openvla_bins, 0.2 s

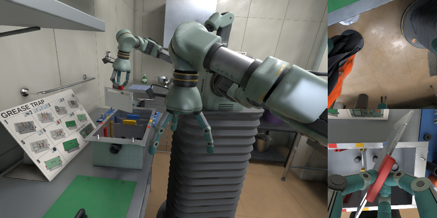R -240 -121 881, -24 90 37, 55 -19 82, 5, tips 0 -16 145, 7 6 144, -3 6 145. L 39 83 438, -6 94 32, -12 -33 94, 142, tips 0 82 147, 71 -41 147, -71 -41 147. Base. Camera 492, 7 -95 -32

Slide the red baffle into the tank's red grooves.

145 142 96 130 109 122 65 128 128 128 128 128 128 128 128 128 128 128 128 128 128 128 255 128 128 128 128 128 128 128 128 128 128 128 128
